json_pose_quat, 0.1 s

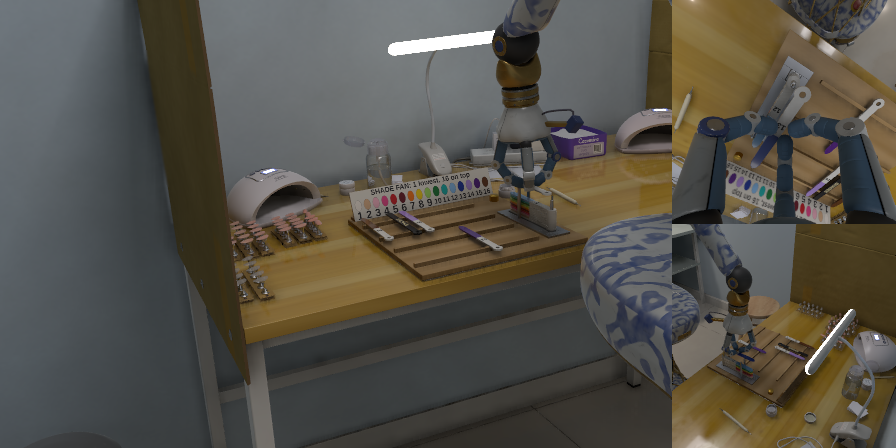R 471 70 84, 0 -10 -99, -10 99 -10, 12, tips 0 -16 133, 11 7 132, -10 7 132. Base. Camera -647 690 477, 92 -22 -33, -26 -96 -8
{"arm": {"position": [0.471, 0.070, 0.084], "rotation": [0.002, 0.051, -0.997, 0.050], "gripper": 0.012, "thumb": [0.000, -0.016, 0.133], "index": [0.011, 0.007, 0.132], "middle": [-0.010, 0.007, 0.132]}, "base": [0.000, 0.000, 0.000]}

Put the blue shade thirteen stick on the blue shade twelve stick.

{"arm": {"position": [0.471, 0.069, 0.084], "rotation": [0.001, 0.051, -0.997, 0.054], "gripper": 0.008, "thumb": [0.000, -0.013, 0.132], "index": [0.011, 0.006, 0.131], "middle": [-0.010, 0.005, 0.132]}}
